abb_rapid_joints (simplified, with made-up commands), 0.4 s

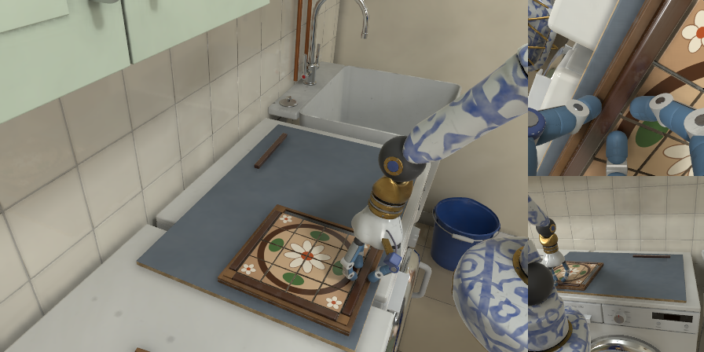R joints -71 25 -54 131 40 33 -12, 395 144 43, 11 5 -99, 99 -3 10, 26, tips 0 -22 147, 18 11 146, -17 11 146. Torso joints 518. Base. Camera 307 768 651, 36 -75 -55, -90 -44 2
MoveAbsJ [-70.6,24.5,-54.2,130.9,39.5,33.5,-11.7], v10, fine, tool0;
g_MoveTo 26.4;
Set_thumb [0.0,-21.9,146.8];
Set_index [18.2,10.9,145.9];
Set_middle [-17.4,11.0,145.7];
Set_torso [518.0];
Set_base [0.0,0.0,0.0];

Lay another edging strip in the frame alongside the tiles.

MoveAbsJ [-71.9,23.7,-55.7,130.6,37.9,34.4,-10.3], v20, fine, tool0;
g_MoveTo 34.2;
Set_thumb [0.0,-25.9,146.8];
Set_index [21.6,12.5,146.9];
Set_middle [-22.0,12.9,147.0];
